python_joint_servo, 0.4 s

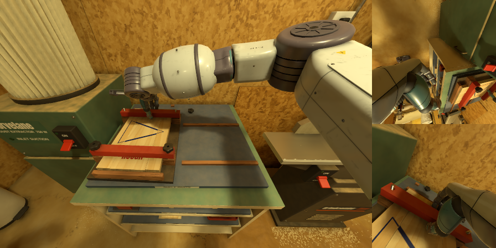R joints 137 10 -105 94 56 -76 96, 803 178 881, 11 0 -99, 99 -5 11, 47, tips 22 24 153, 30 91 154, 6 91 154. L joints 109 140 -97 130 147 -60 83, 297 474 912, 51 -86 0, 0 0 100, 45, tips 21 -25 153, 30 -90 154, 6 -90 155. Torso joints 294. Base. Head 0 40. Camera 259 0 1253, 77 0 -64, 0 -100 0
right.servo_j([2.393, 0.169, -1.836, 1.644, 0.980, -1.328, 1.668])
right.gripper.move(0.047)
right.move_thumb(0.022, 0.024, 0.153)
right.move_index(0.030, 0.091, 0.154)
right.move_middle(0.006, 0.091, 0.154)
left.servo_j([1.897, 2.438, -1.696, 2.276, 2.565, -1.056, 1.454])
left.gripper.move(0.045)
left.move_thumb(0.021, -0.025, 0.153)
left.move_index(0.030, -0.090, 0.154)
left.move_middle(0.006, -0.090, 0.155)
torso.move(0.294)
base.move(0.000, 0.000, 0.000)
head.move(-0.001, 0.699)

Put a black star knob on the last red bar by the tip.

right.servo_j([2.429, 0.175, -1.804, 1.641, 1.026, -1.349, 1.634])
right.gripper.move(0.046)
right.move_thumb(0.022, 0.025, 0.153)
left.servo_j([1.897, 2.435, -1.702, 2.275, 2.562, -1.052, 1.452])
left.move_thumb(0.022, -0.025, 0.153)
left.move_index(0.030, -0.091, 0.155)
left.move_middle(0.006, -0.091, 0.154)
torso.move(0.297)
head.move(-0.002, 0.699)
